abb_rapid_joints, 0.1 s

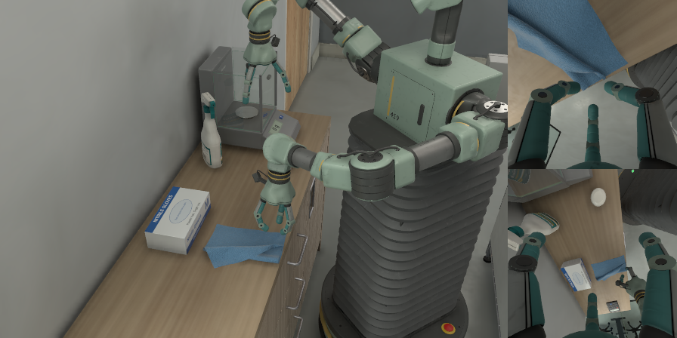R joints -27 127 42 114 -88 102 102, 389 -322 354, 0 0 -100, 0 100 0, 142, tips 0 -82 147, 71 41 147, -71 41 147. L joints 89 5 -102 86 -127 98 -86, 508 -25 91, 11 9 -99, -74 -65 -14, 41, tips 0 29 146, 24 -15 147, -25 -13 146. Torso joints 325. Camera 1037 873 1047, -37 -72 -59, -88 47 -2
T_ROB_R: MoveAbsJ [-26.8,127.2,41.9,113.9,-88.3,102.1,102.4], vmax, fine, tool0;
T_ROB_R: g_MoveTo 142.1;
T_ROB_R: Set_thumb [0.0,-81.8,146.7];
T_ROB_R: Set_index [70.7,40.8,146.7];
T_ROB_R: Set_middle [-70.7,40.8,146.7];
T_ROB_L: MoveAbsJ [89.0,4.9,-102.4,85.9,-127.2,98.1,-86.4], vmax, fine, tool0;
T_ROB_L: g_MoveTo 41.0;
T_ROB_L: Set_thumb [0.0,28.9,145.8];
T_ROB_L: Set_index [23.8,-15.5,146.6];
T_ROB_L: Set_middle [-25.1,-12.9,146.3];
Set_torso [325.5];

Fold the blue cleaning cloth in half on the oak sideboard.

T_ROB_R: MoveAbsJ [-26.7,127.0,41.8,113.9,-88.4,102.1,102.2], vmax, fine, tool0;
T_ROB_L: MoveAbsJ [87.9,10.2,-98.4,80.2,-120.8,97.0,-97.9], vmax, fine, tool0;
T_ROB_L: Set_thumb [0.0,28.3,146.0];
T_ROB_L: Set_index [23.8,-14.5,146.6];
T_ROB_L: Set_middle [-24.7,-13.8,146.2];
